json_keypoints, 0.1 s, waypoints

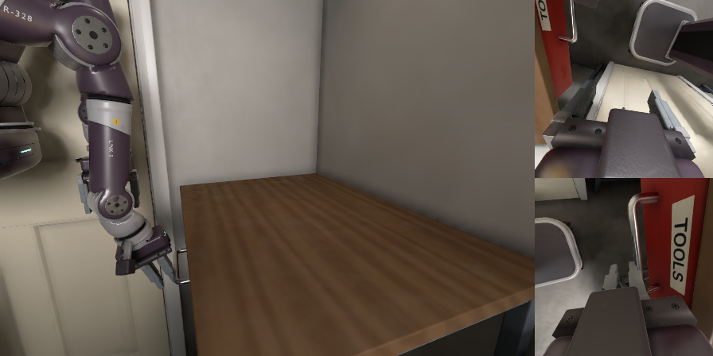R 387 1 779, 33 18 -93, 94 5 34, 20. L 269 138 923, 0 0 -100, -100 -6 0, 94. Base. Camera 457 -558 1141, 29 93 -24, 95 -30 -1
{"right": {"points": [347.8, -20.0, 890.4, 368.6, 0.0, 772.3, 406.1, 2.0, 786.0]}, "left": {"points": [269.2, 138.6, 1043.2, 212.0, 134.9, 923.3, 325.8, 141.9, 923.0]}, "base": [0.0, 0.0, 0.000]}

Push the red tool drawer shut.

{"right": {"points": [353.6, -18.0, 891.8, 375.0, 2.6, 773.6, 414.1, 4.6, 788.5]}, "left": {"points": [270.2, 139.7, 1043.4, 212.8, 135.9, 923.6, 326.6, 142.8, 923.1]}, "base": [0.4, 0.0, 0.000]}
